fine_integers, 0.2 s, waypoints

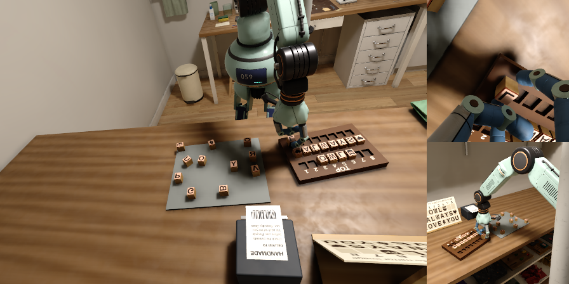R 513 209 865, -3 -2 -100, -46 89 0, 40, tips 0 28 103, 29 17 147, -20 11 146. Camera 1024 230 1356, -64 -35 -68, -32 93 -17
51272,20873,86475,7444,-30213,126,4025,0,2831,10257,2933,1678,14681,-1963,1055,14643

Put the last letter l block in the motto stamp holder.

51279,20879,86499,7445,-30216,126,3814,0,2835,10182,2533,1446,14631,-1996,990,14636
